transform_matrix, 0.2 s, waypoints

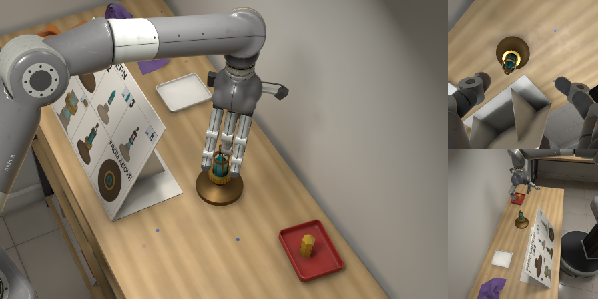R 690 -49 270, 0 0 -100, -83 -55 0, 90, tips 0 -58 176, 30 122 159, 0 55 178, -30 124 157. Camera -29 -766 1414, 44 46 -77, 75 -66 4
matrix: 0.555 -0.832 0.000 0.690 -0.832 -0.555 0.002 -0.049 -0.001 -0.001 -1.000 0.270; gripper: 0.090; thumb: 0.000 -0.058 0.176; index: 0.030 0.122 0.159; middle: 0.000 0.055 0.178; ring: -0.030 0.124 0.157

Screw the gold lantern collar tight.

done
